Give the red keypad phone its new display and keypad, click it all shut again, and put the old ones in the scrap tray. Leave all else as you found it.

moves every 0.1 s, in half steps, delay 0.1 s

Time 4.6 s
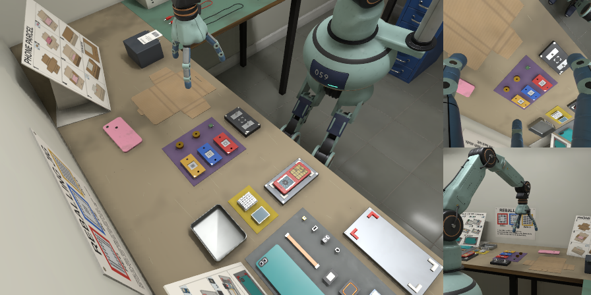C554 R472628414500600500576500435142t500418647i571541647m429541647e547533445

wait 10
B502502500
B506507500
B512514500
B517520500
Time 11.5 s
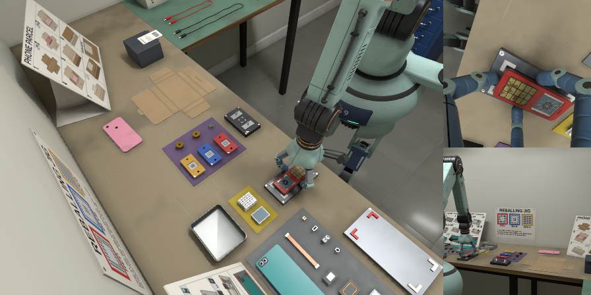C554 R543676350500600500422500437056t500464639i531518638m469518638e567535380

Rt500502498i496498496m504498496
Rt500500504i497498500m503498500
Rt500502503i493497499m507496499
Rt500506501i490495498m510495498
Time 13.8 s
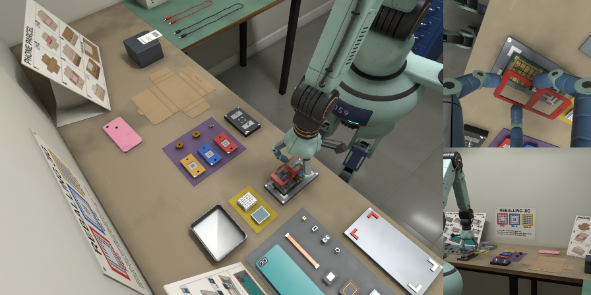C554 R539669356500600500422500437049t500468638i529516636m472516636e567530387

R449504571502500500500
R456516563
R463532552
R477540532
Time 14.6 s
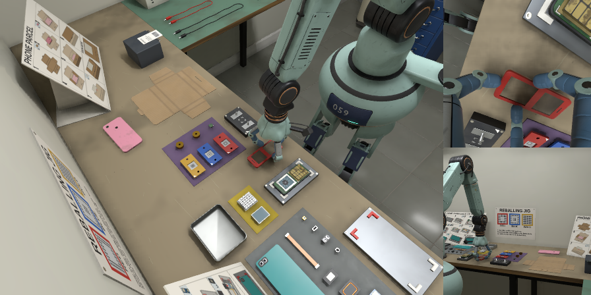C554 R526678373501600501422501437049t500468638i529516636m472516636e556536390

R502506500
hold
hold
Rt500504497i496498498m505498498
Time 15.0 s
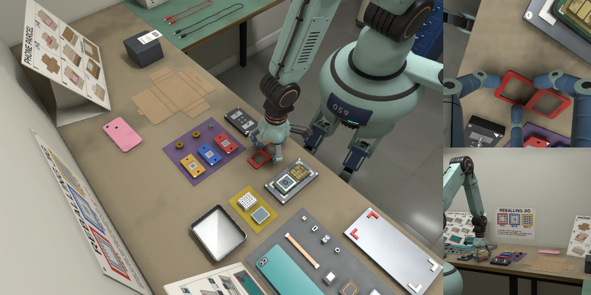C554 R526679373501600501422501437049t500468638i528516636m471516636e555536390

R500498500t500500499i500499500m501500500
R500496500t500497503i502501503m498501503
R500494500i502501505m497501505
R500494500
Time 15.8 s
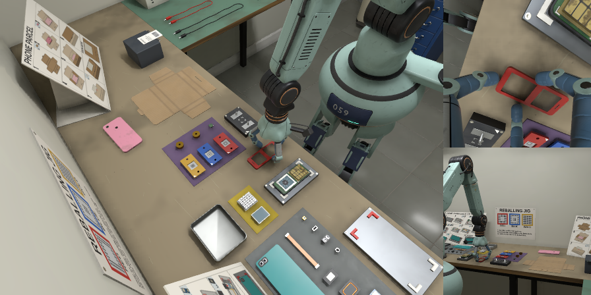C554 R526678373500600501422501437057t500464641i531518640m468518640e556535390

hold
R500498500t500501498i497498494m504498494
R500488500t500504494
R500474500t500504494i496498494m504498494
R505462493i497498497m503499497
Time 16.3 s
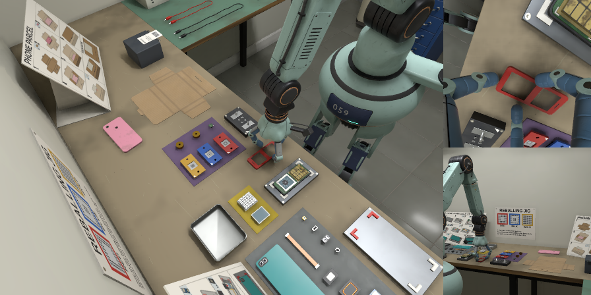C554 R526677373501600501422501437053t500464638i530517636m471517636e557534391

R514460480t500501498
R531472453t500501498
R547488427t500502499
R554498418t500500502i497498499m503498499
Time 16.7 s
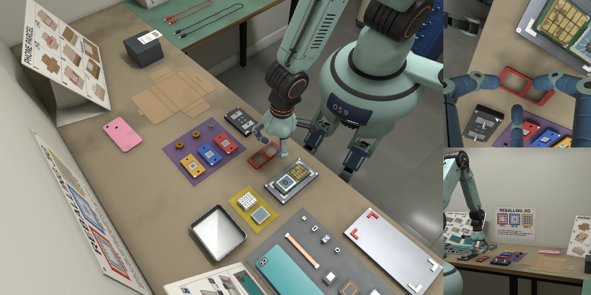C554 R530669368500600501422501437047t500467633i527515633m473516633e564530391

R554502420t500503501i494497497m506496497
R544508437498500500500t500499500i499500500m501499500
R528514459t500501498i502501501m498501501
R512514481
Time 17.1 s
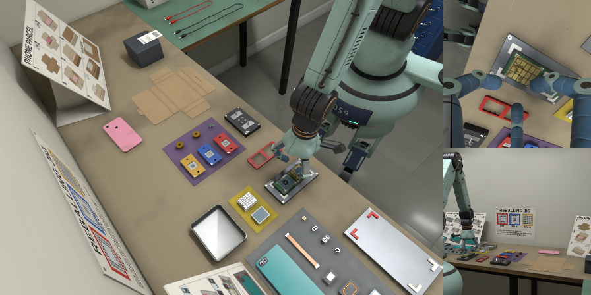C554 R542670351500600501422500437041t500468634i524514632m476514632e569531383

R504508496
R500504500t500501500
hold
hold
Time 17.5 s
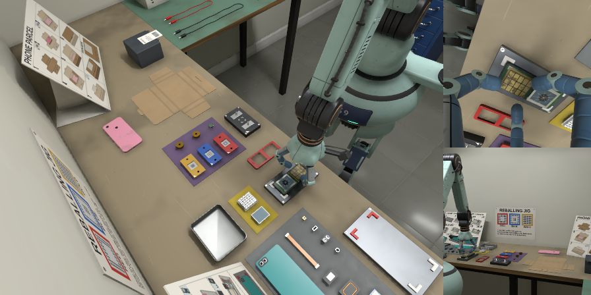C554 R543672350500600500422500437044t500469633i526515633m474515633e569532382

hold
R500510500
R500520500
R500518500
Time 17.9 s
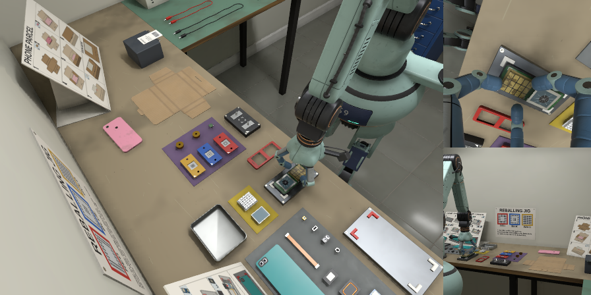C554 R543673350500600500422500437044t500470633i526515633m474515633e568533381

R500510500
R500506500
R500502500
hold
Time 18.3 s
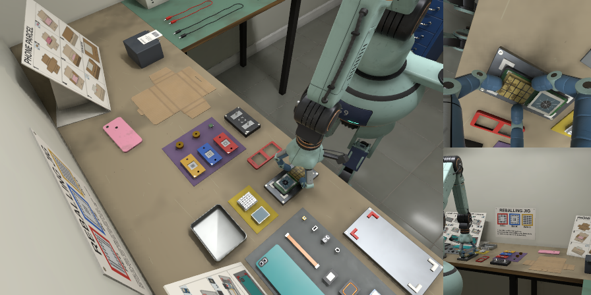C554 R543675350500600500422500437044t500470633i526515633m474515633e567535380

hold
Rt500506500i496498500m504497500
hold
Rt500506500i496498500m505498500
Rt500504500i496498500m505498500
Rt500500499i497499499m503499499
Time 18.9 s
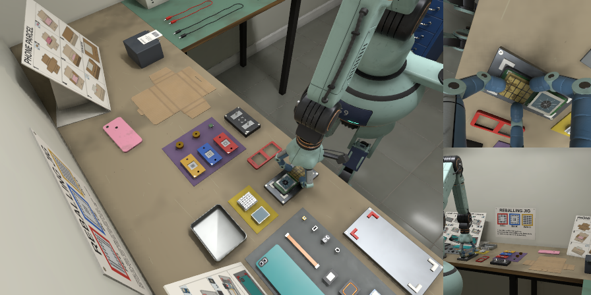C554 R543675350500600500422500437036t500475633i523513633m477513633e567534380

Rt500501498i496498497m505498497
hold
hold
hold
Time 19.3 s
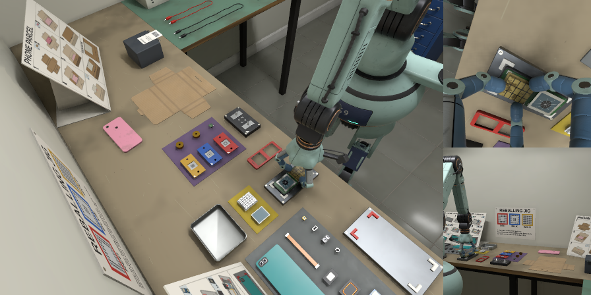C554 R543675350500600500422500437036t500474632i523513632m477512633e567534380

R500494500
R500484500
R491470495
R479460488502498502500
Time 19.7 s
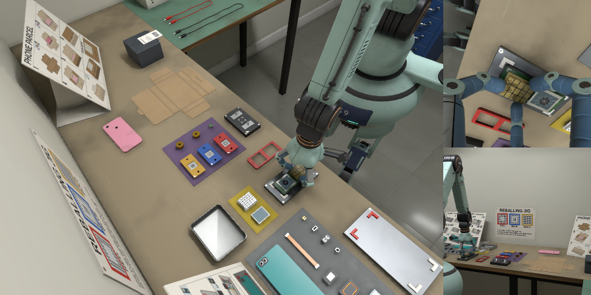C554 R542672349500600500422500437036t500474632i523513632m477512633e568533381

R451470469504496504500
R425488453507494505500
R412498445509494507500
R410500443507494509500
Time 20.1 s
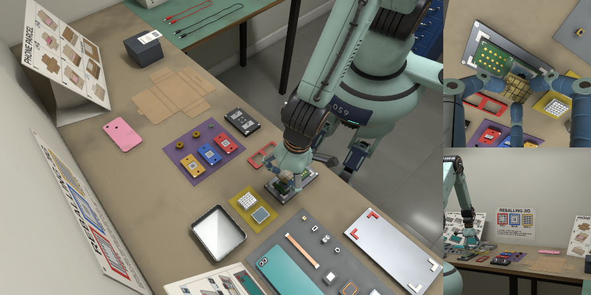C554 R530668342497600504424500435036t500474632i524513632m477512633e567534380

R408500443507494509500
R408500441507494507500i495499498
R410502443507494507500
R406502443507492509500
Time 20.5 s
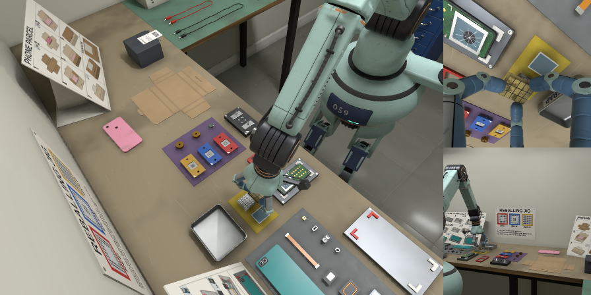C554 R510668329491599509427500431036t500475632i523513632m477512633e559545373

R408500443507492509500t500501500
R408502443505494510500
R412506445505494510500
R418514448505494510500
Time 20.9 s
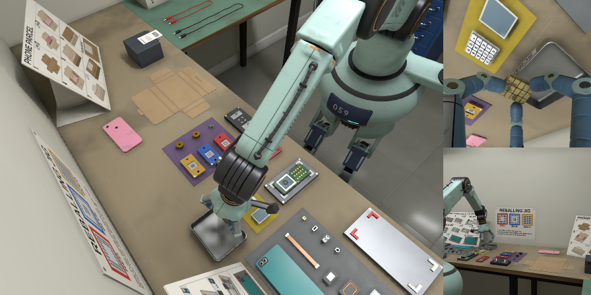C554 R490668317485598514431500428036t500475632i523513632m477512633e551562366

R446530465505496508500
R472542483
R491536493
R498524498498498502500m505499497
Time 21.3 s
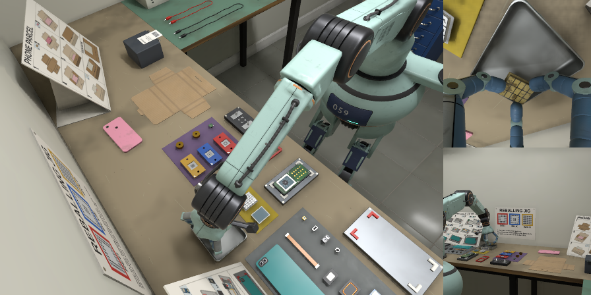C554 R479674311482597517432500426036t500475632i523513632m477512633e546581361

R500516498
R500510500
R500506500
hold
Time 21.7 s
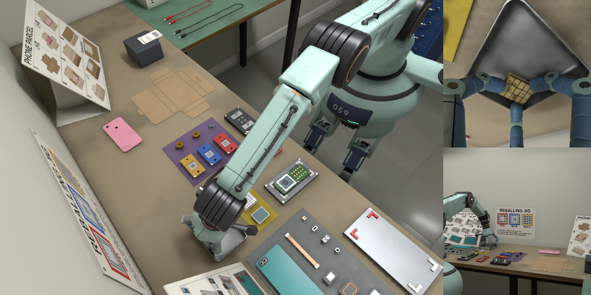C554 R479677310481597516433499426036t500475632i523513632m477512632e545583360

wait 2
Ri497500499m503499499
Rt500501500i499500500m501500500
Rt500498500i502501500m498501500
Rt500496500i504502500m496502500
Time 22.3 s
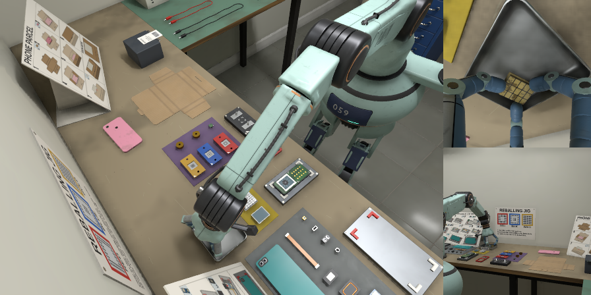C554 R479677310481597516433499426036t500475632i524513633m477512633e545583360

Rt500495500i503502500m497502500
hold
Rm499501500
hold
Rm500501500
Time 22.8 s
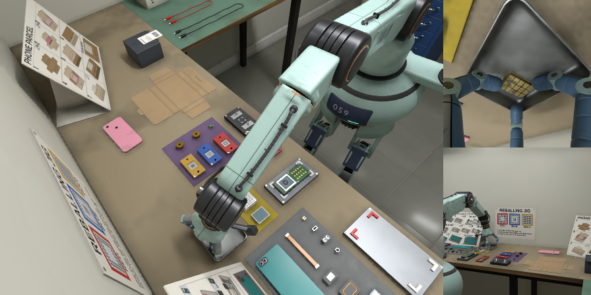C554 R479677310481597516433499426044t500470632i527515633m474515633e545583360

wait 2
R500494500
R502484500
R504470502
R513462507498502498500
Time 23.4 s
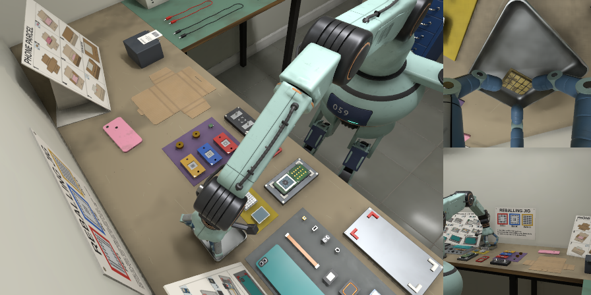C554 R480674310481597516433498426044t500470632i527515633m474515633e546580361

R538468522498504496500
R562478538495504494500
R577488547493506493500
R581496550493508491500
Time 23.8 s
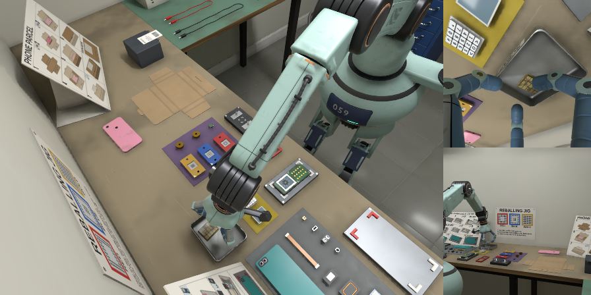C554 R489669316483598513431498428044t500470632i527515633m474515633e549567364

R581500550493508491500
R581500550493506491500
R583498550493506491500
R584498552493508491500
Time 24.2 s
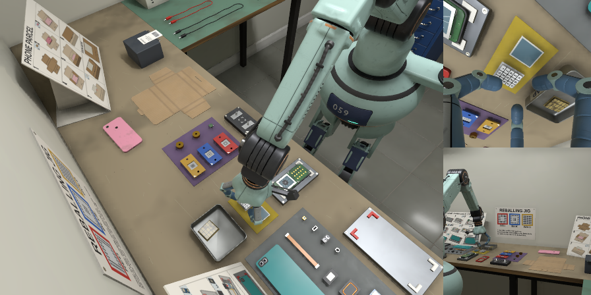C554 R507669327490599508427498431044t500470632i527515633m474515633e556551370

R581500550493508491500
R581500548495506490500
R579500548495506490500
R573502545493506493500
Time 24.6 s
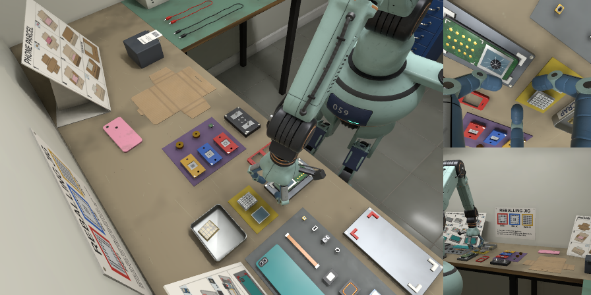C554 R527669339497600503423499436044t500470632i527515633m474515633e564537378

R554512533495504494500
R532518519498502496500
R515518507500502496500
R504510502
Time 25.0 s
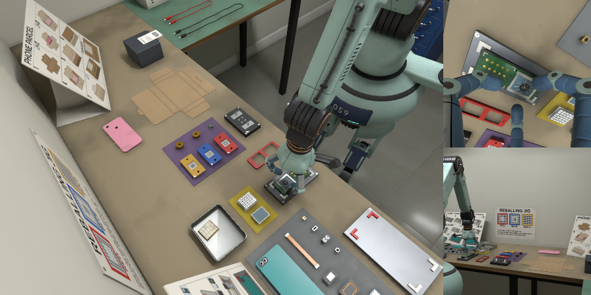C554 R536672344499600500422499437044t500470632i527515633m474515633e566535380

hold
hold
hold
R498510500
R498518500500498500500
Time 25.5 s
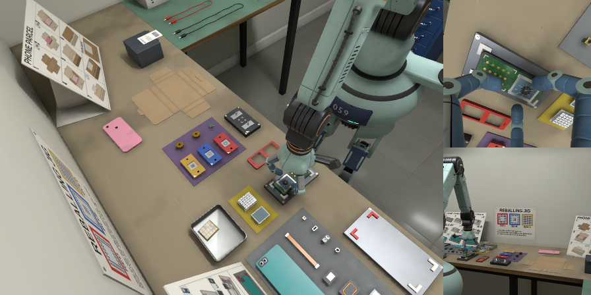C554 R536672344500600500422500438044t500470632i527515633m474515633e566536379

R498518498
R500510498
R500504500
hold
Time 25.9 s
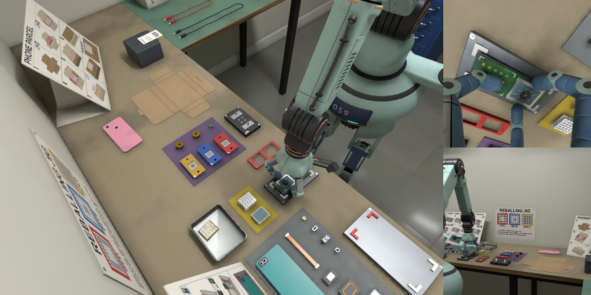C554 R536676344500600500422500437044t500470632i527515633m474515633e564538378

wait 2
Rt500503500i496498500m504498500
hold
Rt500502500i499500500m501499500
Rt500503499i496498498m504498498
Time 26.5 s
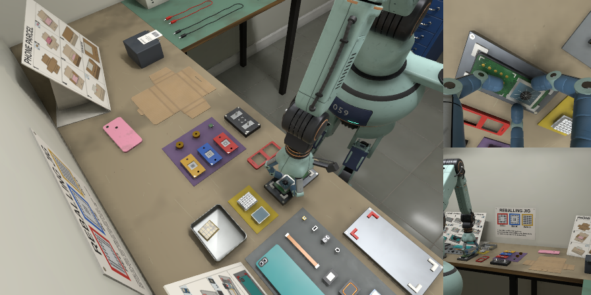C554 R536676344500600500422500437041t500472632i526514633m475514633e564538378

Rt500504498i493497496m506496496
Rt500505498i492496496m508496496
Rt500503499
hold
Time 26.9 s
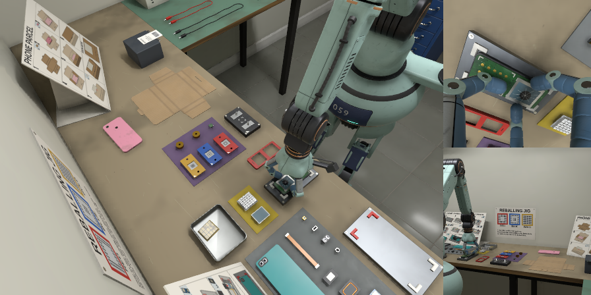C554 R535676344500600500422500437037t500477630i526513633m475513633e564538378

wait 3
R502496502
R502494502
R502492500m507497496
R500490500m507498496
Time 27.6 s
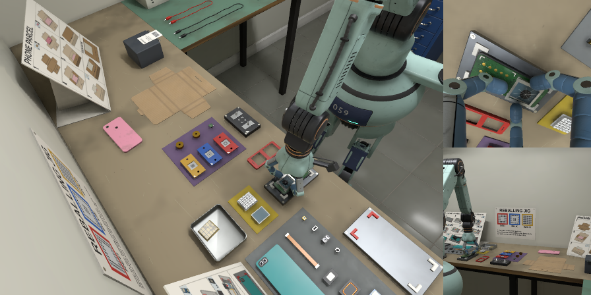C554 R536675344500600500422500437036t500477630i525512633m475512633e564537378

R500486500t500499500i493499497m507499497
R500490500t500496502i497502500m503502501
Ri496502500
Rm504502500
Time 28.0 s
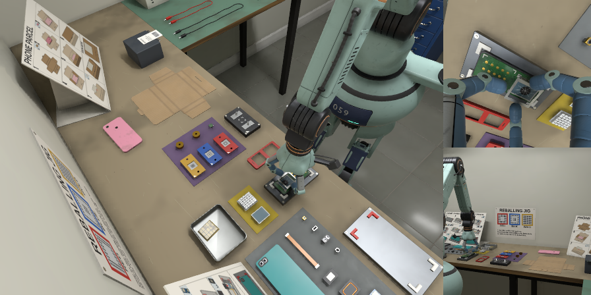C554 R536673344500600500422500437038t500475631i525513633m475513633e565536379

Ri496501499
Ri495500499m505500499
R502498500m505500498
R508486495i494499498m506500498
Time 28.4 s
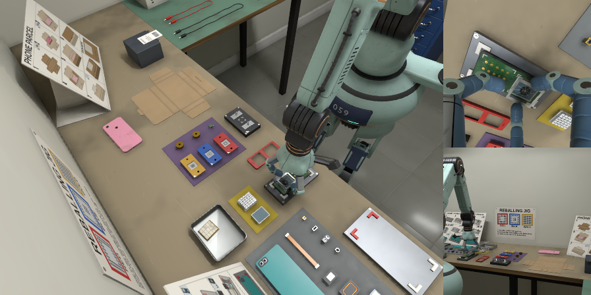C554 R536673344500600500422500437040t500474632i525514634m475514634e565536379

R517476488
R535480472i493499497m507499497
R554492458
R565500449i492498497
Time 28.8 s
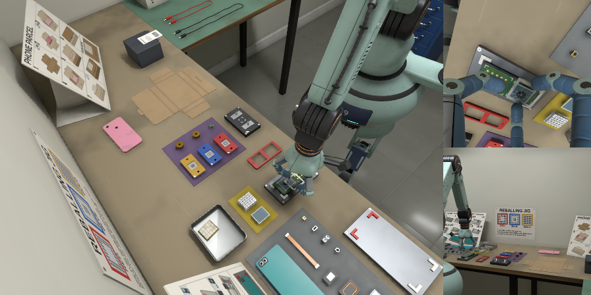C554 R541669340500600500422500437040t500473632i525514634m475514634e569534379

R567504447m508498496
R558522456i491498496
R547540465m509498496
R528544479m509498496
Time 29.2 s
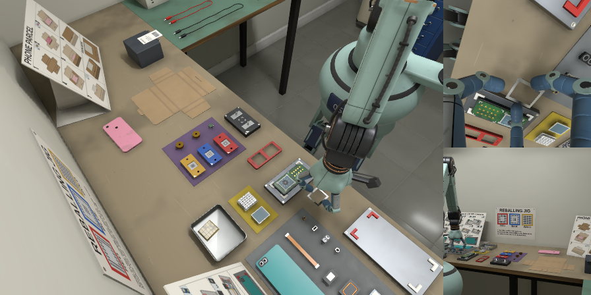C554 R555672330500600500422500437039t500473632i525514634m475514634e575535373

R511538491i490498495m510498495
R502526500
R500516500i489498495m511498495
R500510500
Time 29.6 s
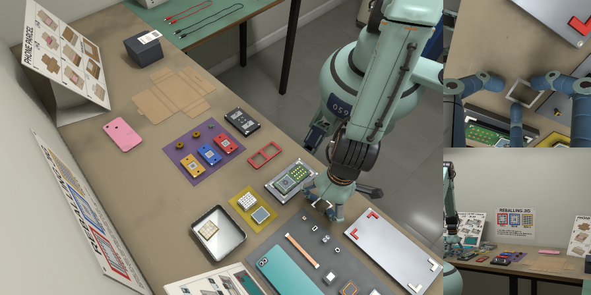C554 R557680328500600500422500437039t500473632i525513633m475513633e574541367

R500508500i488498495
Rm512499494
Ri487498494
Rm513499494
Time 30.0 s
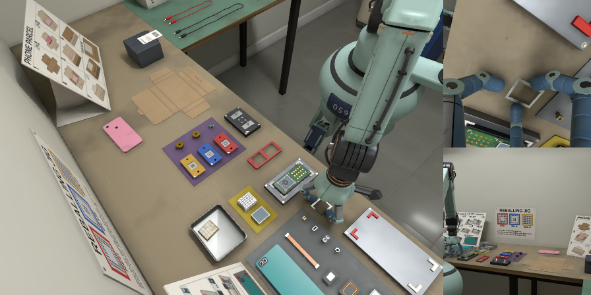C554 R557681328500600500422500437039t500473632i525513633m475513633e574542366

hold
Rt500494500i492502496m508502496
Rt500493502i493502497m507503497
R500498500i494503497m506503497
Rt500498501
Ri495501497m505501498
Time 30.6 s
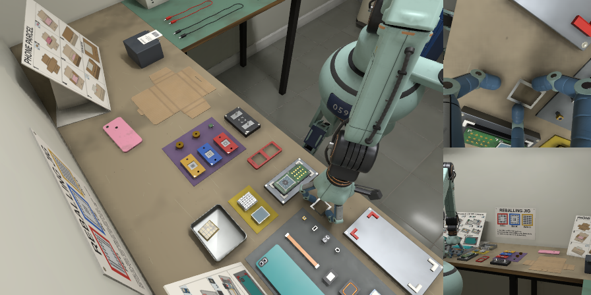C554 R557681328500600500422500437045t500467634i525516633m475516633e574542366

Rm504500498
Ri496500498
Ri497500499m503500499
Ri498500499
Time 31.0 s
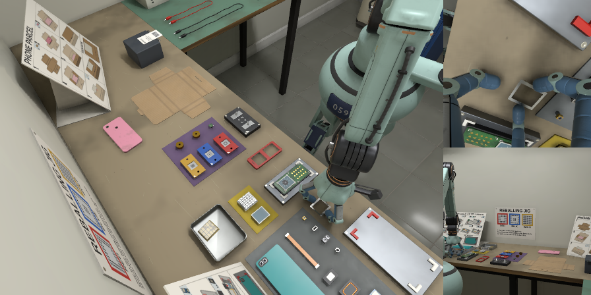C554 R557681328500600500422500437047t500467634i525517632m475517633e574541366

Rm502499499
R500498500i499500500m501499500
Ri500499500
Rm500499500
Ri501499501
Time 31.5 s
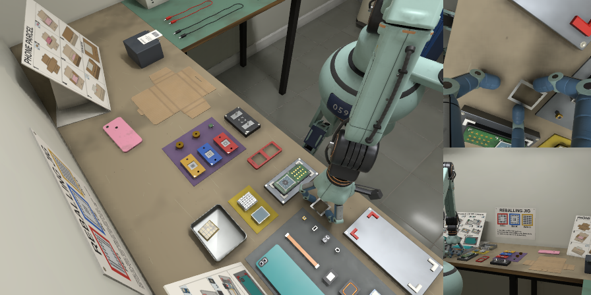C554 R557680328500600500422500437046t500467634i525517632m475517633e574541367

Ri502500501m498500501
Ri503500501m497500501
hold
hold
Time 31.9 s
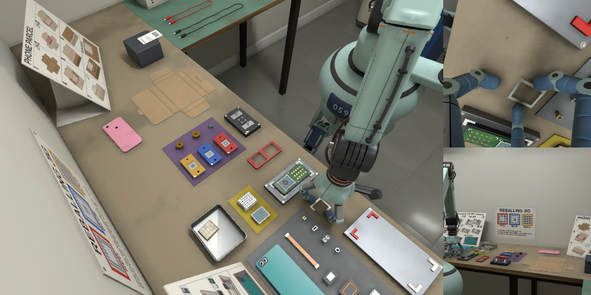C554 R557680328500600500422500437048t500467634i527516633m473516633e574541367

hold
hold
R500488500t500502499i498499499m502499499
R498472500t500508497i491495496m509495496
R494458505t500503499i497498499m503498499
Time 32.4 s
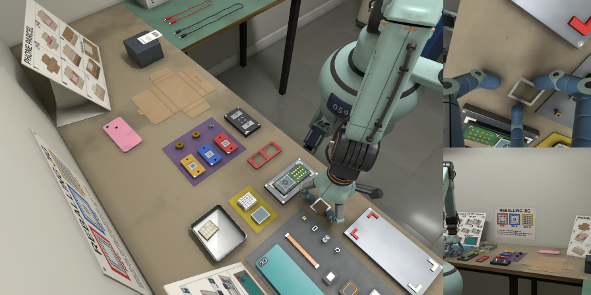C554 R557678328500600500422500437047t500468633i527516633m473516633e574541367

R485454510t500508496i490494494m510494494
R456462525t500501500i499499500m501499500
R426476542t500498501i503502502m497502502
R411488551t500496502
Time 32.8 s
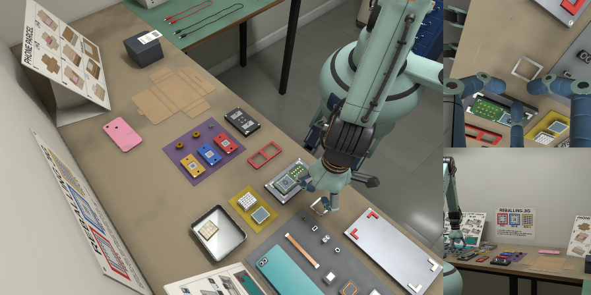C554 R551670332500600500422500437032t500475631i520511630m480511630e575535373

R415498551
R438512538
R462522524
R481518510
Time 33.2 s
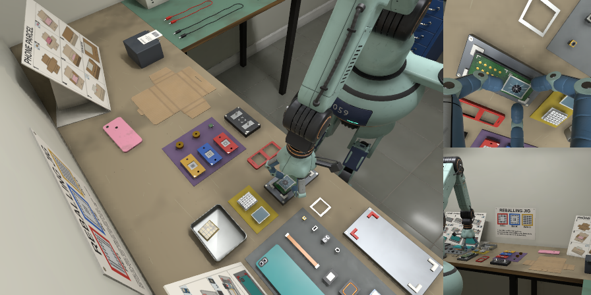C554 R535671341501600500422500437041t500471632i525514633m475514633e566535379

R494510503
R500504500
hold
hold
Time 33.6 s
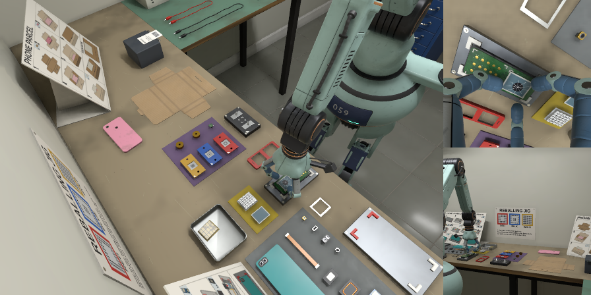C554 R533673342500600500422500437042t500471632i525514633m475514633e564537378

R500510500
R500520500500502500500
R500520500
R500512500
